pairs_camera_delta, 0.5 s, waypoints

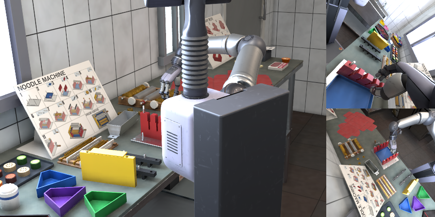R 30 -43 1658, 2 92 39, -76 27 -59, 24, tips 12 21 104, 20 57 106, 5 58 105, -9 34 56. Base. Camera 714, -3 -94 -35

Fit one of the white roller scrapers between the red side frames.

position x=-4 y=+12 z=-21 rotation rx=+0.1 ry=+2.8 rz=+1.0 grip=-9 thumb thumb_x=+0 thumb_y=+5 thumb_z=+0 index index_x=+0 index_y=-6 index_z=+0 middle middle_x=+0 middle_y=-5 middle_z=+0 ring ring_x=+0 ring_y=+0 ring_z=+0 | base forward=+0 left=+0 turn_left=+0.0
